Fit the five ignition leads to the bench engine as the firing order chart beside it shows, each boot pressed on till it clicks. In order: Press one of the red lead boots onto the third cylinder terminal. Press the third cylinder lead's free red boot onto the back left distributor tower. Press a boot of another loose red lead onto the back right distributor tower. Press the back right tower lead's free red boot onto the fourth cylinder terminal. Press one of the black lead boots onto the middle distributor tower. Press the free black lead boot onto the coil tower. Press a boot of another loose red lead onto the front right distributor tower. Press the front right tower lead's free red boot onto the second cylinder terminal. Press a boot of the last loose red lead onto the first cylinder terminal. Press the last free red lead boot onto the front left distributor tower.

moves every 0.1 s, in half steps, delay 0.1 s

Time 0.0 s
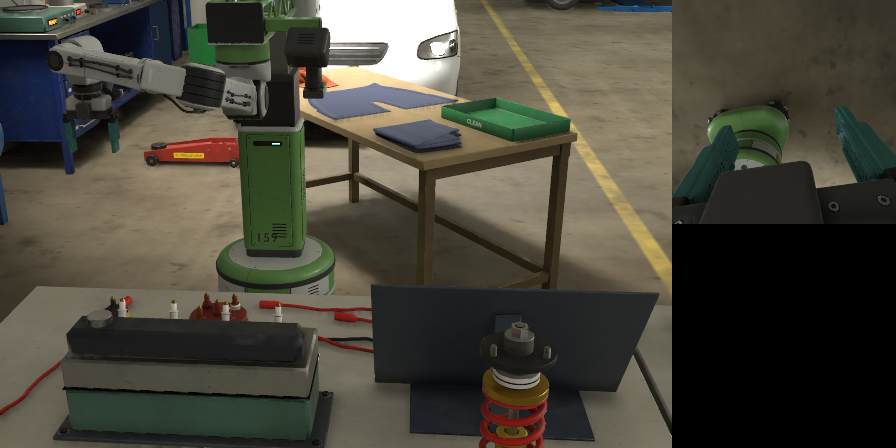C521 R357638732500600500400500507094e430592696

hold
R500496500
R500488500e500488500
R500474500e500474500
R500462500e500462500
R500454500e500456500
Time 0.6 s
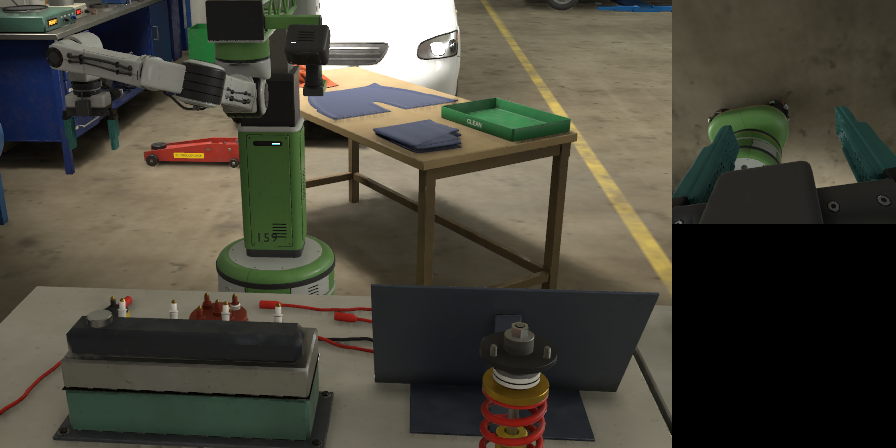C521 R357635732500600500400500507094e430589696

R500444500e501450502
R500448500e501454502
R500458500e500460500
R501462502e499460498
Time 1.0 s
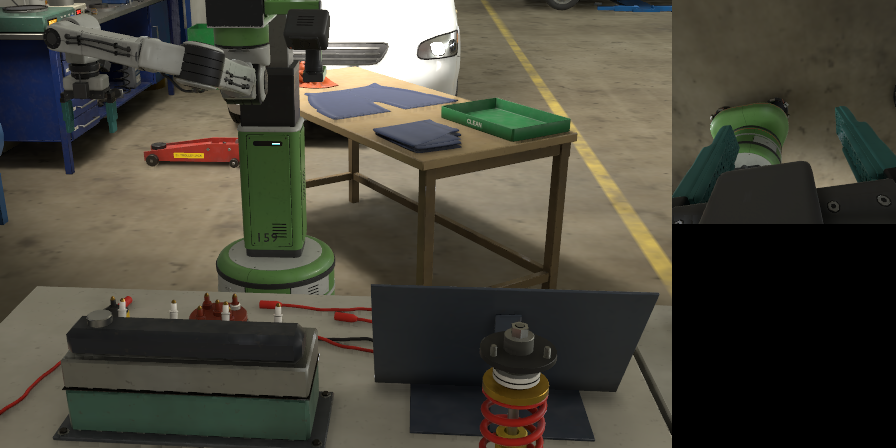C521 R357625732500600500400500507094e430580697

R501458502e500458500
R500460500e500460500
R500458500e500460500
R500460500e500460500
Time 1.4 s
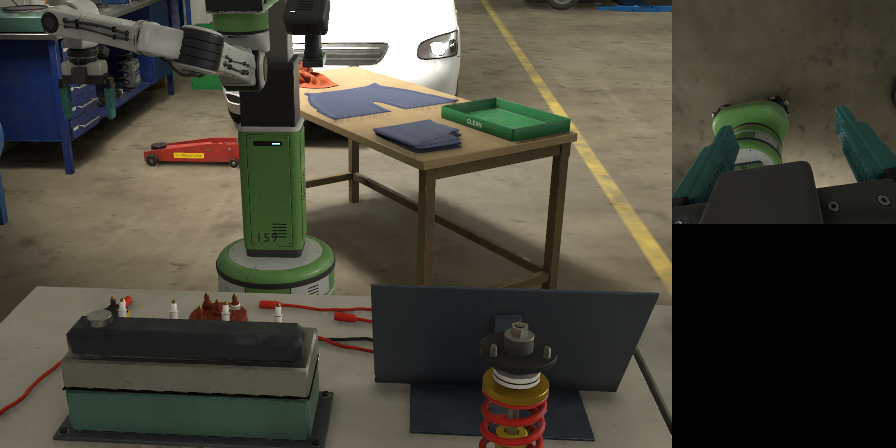C521 R357617732500600500400500507094e430571697

R500458500e500460500
R500458500e500460500
R500458500e500460500
R501462502e500460500
